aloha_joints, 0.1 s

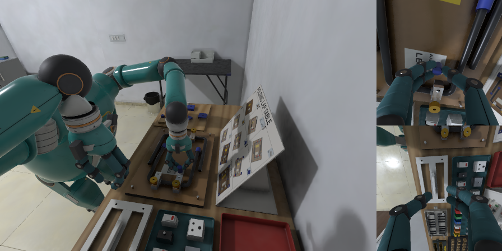R joints 112 101 -47 113 117 -113 48, 400 -345 235, 0 0 -100, 100 0 0, 27, tips 0 -23 145, 12 22 147, -12 22 146. L joints 135 24 -94 75 -70 78 83, 503 -101 44, 0 0 -100, 99 12 0, 11, tips 0 13 145, 12 -14 146, -12 -17 146. Torso joints 348. Base. Camera 647 -591 563, -18 82 -55, 98 19 -4
[2.353, 0.424, -1.641, 1.307, -1.222, 1.358, 1.441, 0.09, 0.000, 0.013, 0.145, 0.012, -0.014, 0.146, -0.012, -0.017, 0.146, 1.958, 1.760, -0.817, 1.969, 2.050, -1.974, 0.834, 0.22, 0.000, -0.023, 0.145, 0.012, 0.022, 0.147, -0.012, 0.022, 0.146, 0.348, 0.000, 0.000, 0.000]

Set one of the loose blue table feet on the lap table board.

[2.353, 0.424, -1.642, 1.308, -1.223, 1.357, 1.442, 0.00, 0.000, 0.009, 0.144, 0.012, -0.009, 0.145, -0.012, -0.014, 0.145, 1.958, 1.760, -0.817, 1.968, 2.050, -1.974, 0.834, 0.22, 0.000, -0.024, 0.145, 0.012, 0.022, 0.147, -0.012, 0.022, 0.146, 0.348, 0.000, 0.000, 0.000]
